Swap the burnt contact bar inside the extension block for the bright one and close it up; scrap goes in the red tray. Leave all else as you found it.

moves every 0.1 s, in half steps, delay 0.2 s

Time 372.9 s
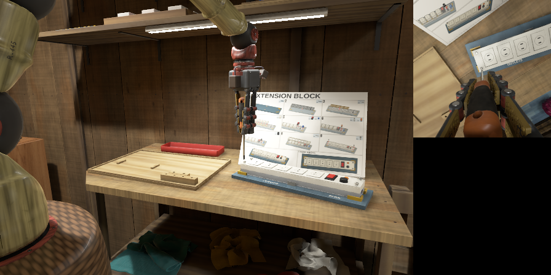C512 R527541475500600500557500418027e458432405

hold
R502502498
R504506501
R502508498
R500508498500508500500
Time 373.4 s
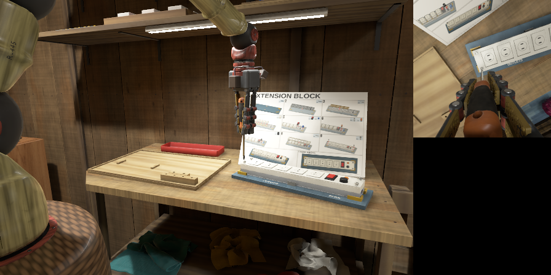C512 R527542476500600500557500418027e459432406

R498504498500548500500
R498502498500592502500
R498502498502612502500
R498502498502616502500
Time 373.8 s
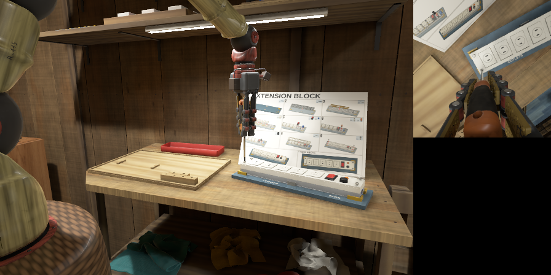C512 R528543476501600500526500403027e459433406

R497502497502616500500
R498502498500616500500
R498502498500616502500
R498502498502616502500
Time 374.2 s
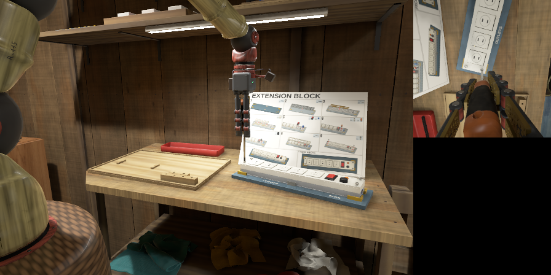C512 R528544476501600500443501418027e459433406

R498504498502616500500
R498504498502614500500
R498504498502614500500
R498504498502616502500
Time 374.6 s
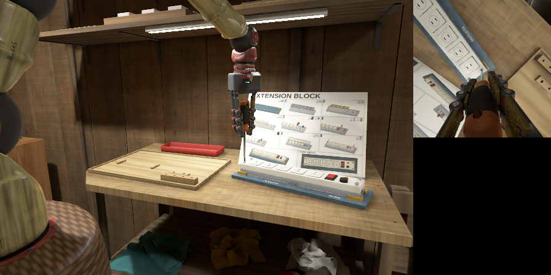C512 R528544476501600500401501490027e459433406

R498504498502616502500
R498504498502616500500
R498504498502616500500
R498504498502616500500
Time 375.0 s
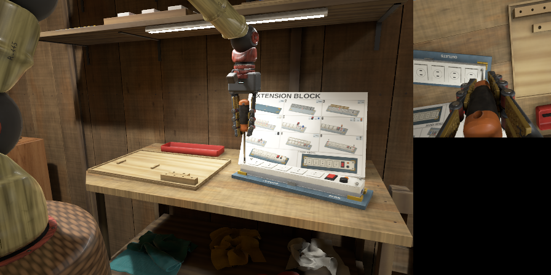C512 R528544476501600500428500569027e459433406

R499504496502616500500
R499504496502616500500
R499504496502616500500
R498504498500616500500
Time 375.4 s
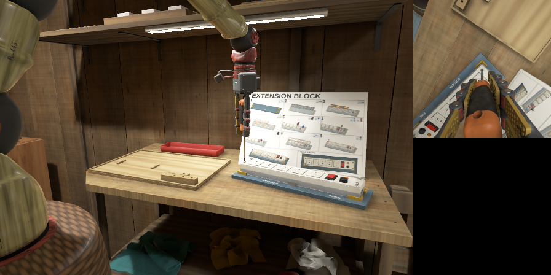C512 R528544476501600500506500600027e459433406

R498504498500614500500
R499504496502614500500
R499504496502616500500
R499504496502616500500
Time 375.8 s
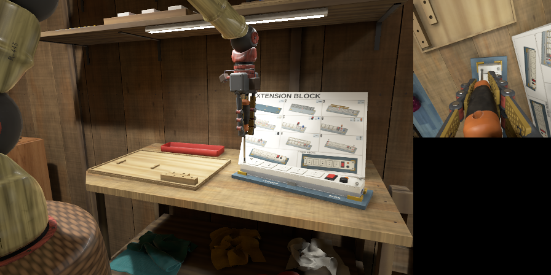C512 R528544476500600500579500561027e460433407

R499504496500616500500
R499504496500608500500
R499504496500568500500
hold
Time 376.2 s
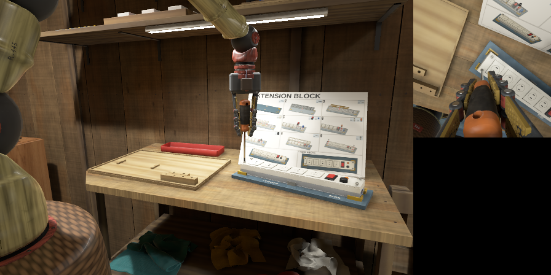C512 R528544476500600500598500481027e460433407

R499504496500504500500
hold
R498502498
R498494498500496500500
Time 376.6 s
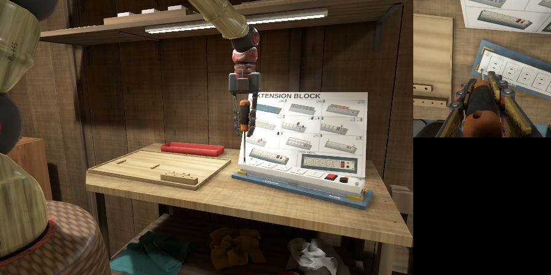C512 R528544476500600500596500471027e460433406

R499486496500484500500
R499484496500446500500
R498488498500406500500
R498496498500388500500
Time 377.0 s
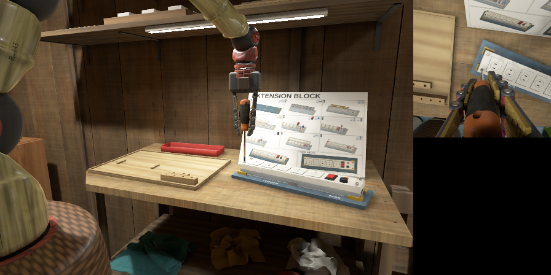C512 R528542476500600500599500489027e459432406

R498498498500386500500
R498498498500386500500
R498496498500386500500
R500496498500386498500
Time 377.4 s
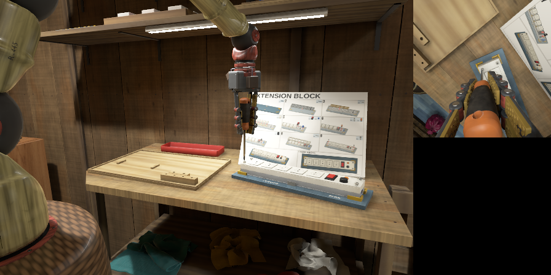C512 R528542476500600500574500567027e459432406

R500496498500386498500
R498496498498386500500
R498496498498384500500
R498496500500384500500
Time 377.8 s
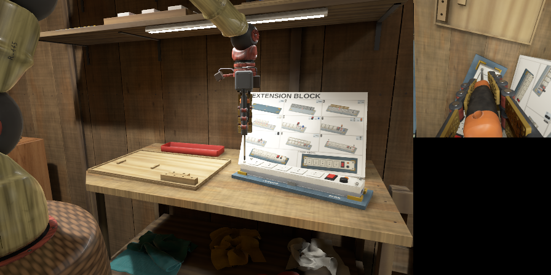C512 R528542476501600500508500600027e459432406

R498496498500386500500
R498496498500386500500
R498496498498384500500
R500496498498384498500
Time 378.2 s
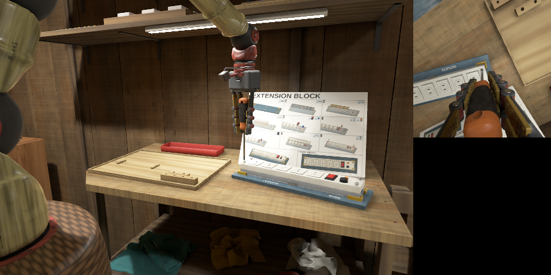C512 R528542476500600500430500571027e459432406

R500498498500386498500
R499496496500386500500
R499496496500384500500
R498496498500384500500
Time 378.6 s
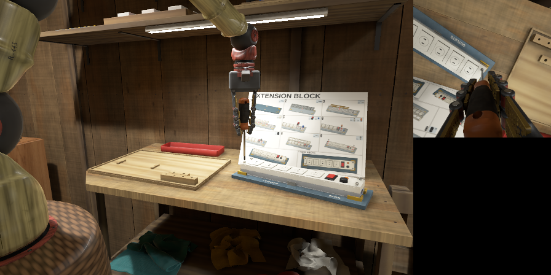C512 R528542476501600500400501493027e459432406

R498498498498386500500
R500496498498386500500
R500496498500394500500
R498496498502432500500
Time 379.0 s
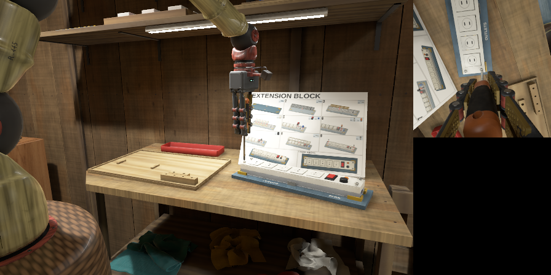C512 R527542476500600500441500419027e459432406

R499496496
hold
R500496498500500500500
R500498498
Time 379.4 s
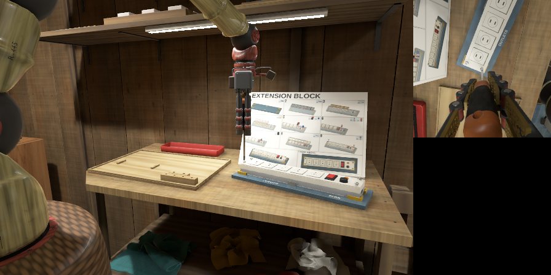C512 R528542476500600501478500403027e459432406

R498506498
R498512500500508500500
R500508500500548500500
R498502498500592500500
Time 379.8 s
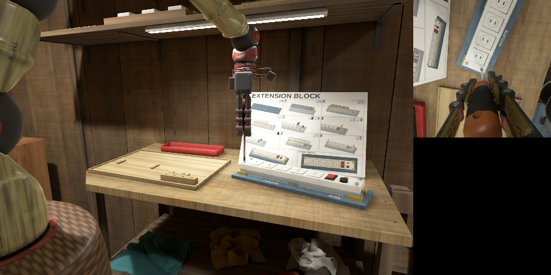C512 R528544476500600500476500403027e459433406

R498502498502612500500
R500502498502616500500
R500502498502618500500
R500502498500618500500
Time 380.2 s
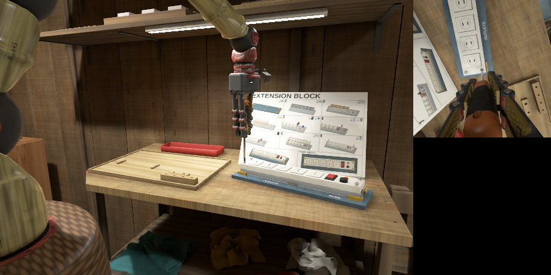C512 R528544476500600500422501437027e459433406

R500502498500616500500
R501502496502616500500
R501502496502618500500
R501502496502618500500
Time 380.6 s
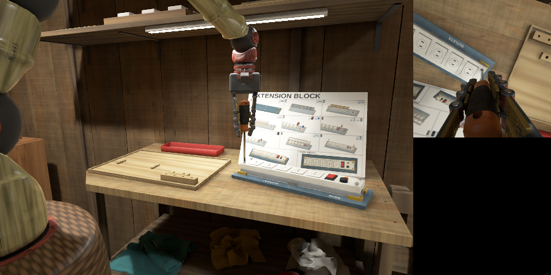C512 R528544476500600500404500529027e460433407

R499502496500618500500
R499502496500618500500
R499502496500616500500
R499502496500616500500
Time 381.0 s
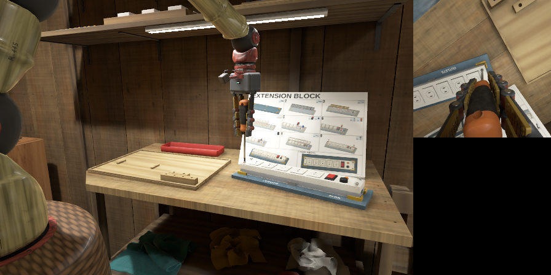C512 R528544476500600500461500592027e460433407

R499502496500618500500
R499502496500618500500
R499502496500618500500
R499502496500618500500
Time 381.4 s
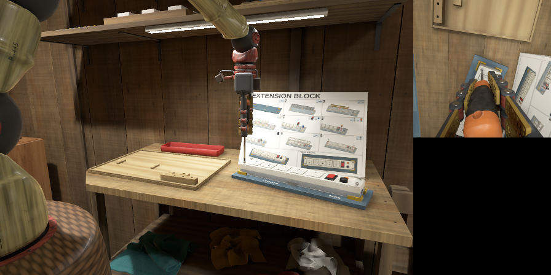C512 R528544476500600500545500589027e460433407

R499502496500618500500
R497502495500618500500
R497502495500616500500
R499502496500608500500
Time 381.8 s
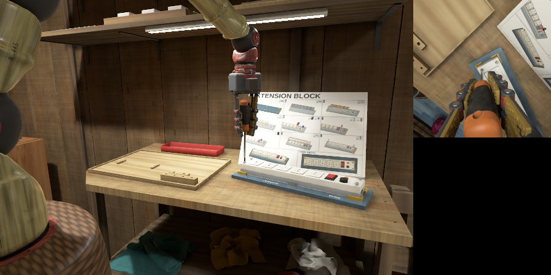C512 R528544476500600500598500522027e460433407

R498494498500564500500
R498486498500510500500
R499484496500452500500
R499488496500408500500
